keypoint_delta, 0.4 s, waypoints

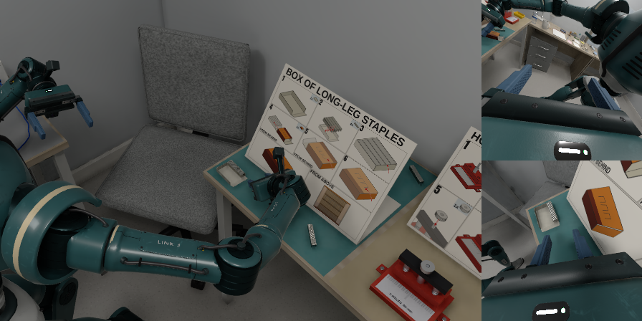R 53 1020 876, -34 63 70, 90 0 44, 42. L -430 843 896, 56 21 -80, -77 -23 -60, 110. Base. Camera 1076, 0 73 68, 100 0 0

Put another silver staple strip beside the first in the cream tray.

R570502365546494537557493503 L500500500
